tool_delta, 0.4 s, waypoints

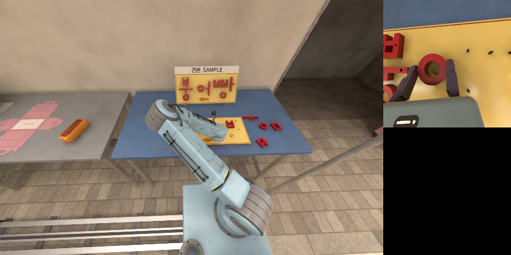R 111 663 540, -15 64 75, 98 0 20, 55. Camera 1515, 0 78 62, 100 0 0

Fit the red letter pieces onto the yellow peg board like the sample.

R489500509500500500491
